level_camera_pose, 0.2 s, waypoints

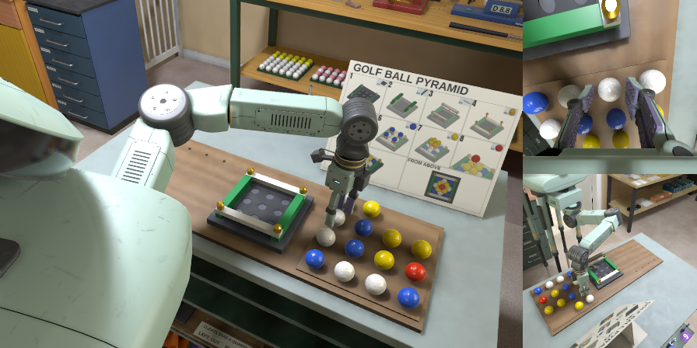R 200 654 656, 0 100 0, 62 0 78, 51. Base. Camera 703, 3 64 77, 100 -4 0
R550663414500600500562500578051 B500500500

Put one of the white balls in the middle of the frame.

R550664414500600500562500578051
